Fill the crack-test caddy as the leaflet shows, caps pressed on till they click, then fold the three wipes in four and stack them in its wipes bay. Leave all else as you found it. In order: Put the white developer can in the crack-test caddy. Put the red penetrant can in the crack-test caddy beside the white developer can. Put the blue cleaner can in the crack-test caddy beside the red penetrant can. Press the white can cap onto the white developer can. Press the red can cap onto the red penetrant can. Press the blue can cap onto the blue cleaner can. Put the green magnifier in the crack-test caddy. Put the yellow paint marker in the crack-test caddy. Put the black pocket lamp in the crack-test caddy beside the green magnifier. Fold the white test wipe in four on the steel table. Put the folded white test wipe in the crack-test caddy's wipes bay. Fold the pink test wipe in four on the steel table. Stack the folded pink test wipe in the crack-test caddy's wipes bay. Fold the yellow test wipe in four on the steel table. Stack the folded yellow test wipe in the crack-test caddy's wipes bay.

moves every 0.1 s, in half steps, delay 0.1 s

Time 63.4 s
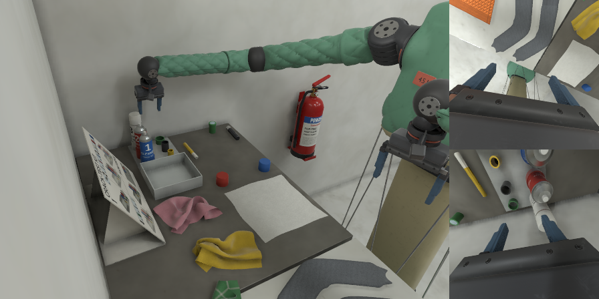C533 R425659564487596523411500454070e543611618 L603619396500600500435500576110e687582304

R597514454
R596518450
R593526445
R587530444500500498503e509516502
R586534438
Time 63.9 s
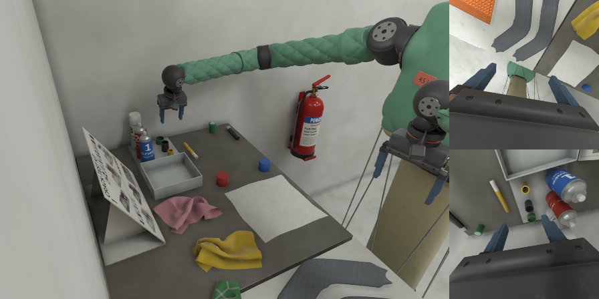C533 R449664551488596523411500454070e550612625 L603619396500600500435500576110e687582304

R583532437
R581532437
R582532439
R584534439
R582534441
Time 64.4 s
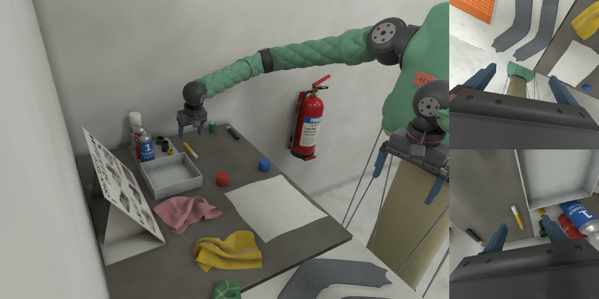C533 R470674535488597523411500454073e552618625 L603619396500600500435500576110e686582304

R582532439e499536476
R583534437
R580532439
R580538441
R568544450
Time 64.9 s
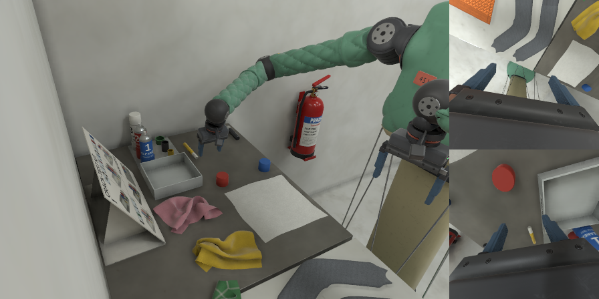C533 R491683519488597523411500454073e553628620 L603619396500600500435500576110e686582304

R551552461
R532560477
R516560491e502528481
R505560497
R504558499
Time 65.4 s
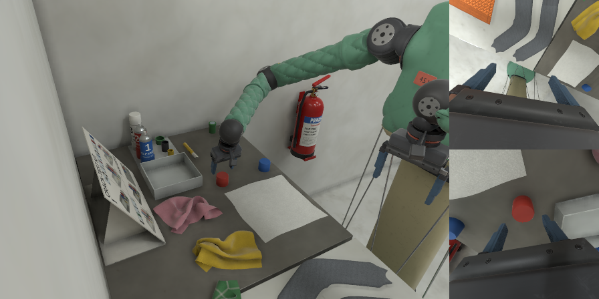C533 R500699512488597523411500454073e555636616 L603619396500600500435500576110e686582304

R502548500
R502534500
R502516500
hold
hold
